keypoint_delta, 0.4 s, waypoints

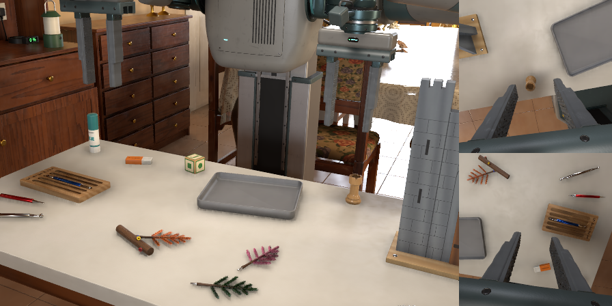R -232 202 937, 0 100 -2, -92 1 40, 48. L 224 269 909, -1 100 0, -88 -1 48, 60. Camera 443, 1 35 94, 100 -2 0

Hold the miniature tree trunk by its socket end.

R518571437497491483541496428 L396527438494497519459502463
